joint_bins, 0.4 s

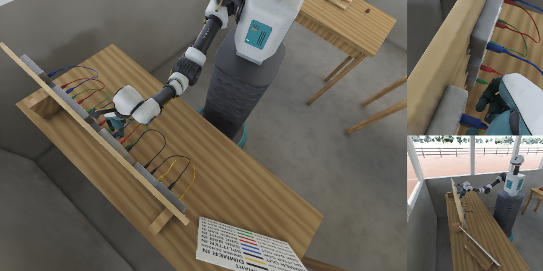R joints 59 3 54 -21 -98 110, 667 -328 261, 46 19 -87, -26 -90 -34, 13, tips 17 27 107, 17 67 107, 6 44 73, -10 41 63, -22 40 58. Torso joints 427. Base. Camera 815 46 1009, -38 -8 -92, -44 89 11

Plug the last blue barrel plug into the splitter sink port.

95 123 209 112 107 108 33 128 128 128 128 128 128 128 128 128 128 128 129 128 128 128 128 128 128 128
